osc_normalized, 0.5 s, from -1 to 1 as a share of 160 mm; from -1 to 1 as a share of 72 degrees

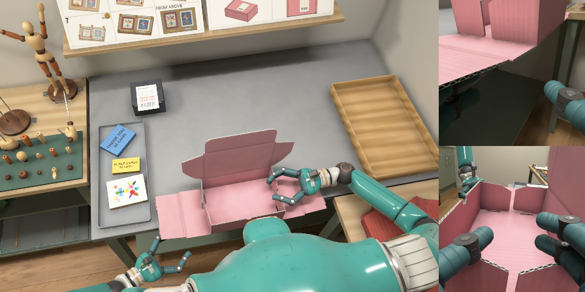R 355 -106 863, -1 100 -6, 99 2 15, 38, tips 0 -26 144, 12 30 146, -12 29 147. L 261 220 783, 47 -87 -14, -88 -47 -8, 59, tips 0 39 145, 12 -37 146, -12 -37 146. Base. Camera -94 170 1944, 51 -11 -85, -20 -98 1

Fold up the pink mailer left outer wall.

[0.000, 0.000, 0.000, 0.000, 0.000, 0.000, 0.29, 0.000, 0.000, 0.000, 0.000, 0.000, 0.000, 0.000, 0.000, 0.000, 0.040, -0.014, 0.161, 0.132, -0.251, -0.150, 0.07, 0.000, 0.000, 0.000, 0.000, 0.000, 0.000, 0.000, 0.000, 0.000, 0.000, 0.000, 0.000]
